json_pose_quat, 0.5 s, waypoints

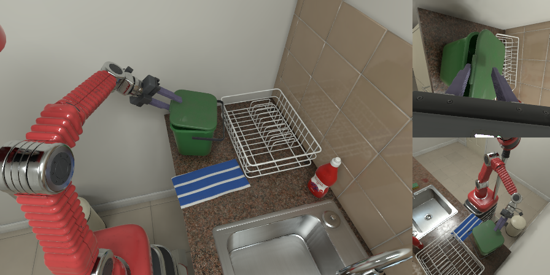R 372 515 239, 73 12 -67, 68 -18 71, 52. Camera 314 -238 907, 16 62 -76, 97 -24 1
{"arm": {"position": [0.372, 0.515, 0.239], "rotation": [0.213, 0.687, 0.603, 0.344], "gripper": 0.052}}

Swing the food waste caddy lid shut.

{"arm": {"position": [0.366, 0.517, 0.228], "rotation": [0.210, 0.689, 0.602, 0.345]}}
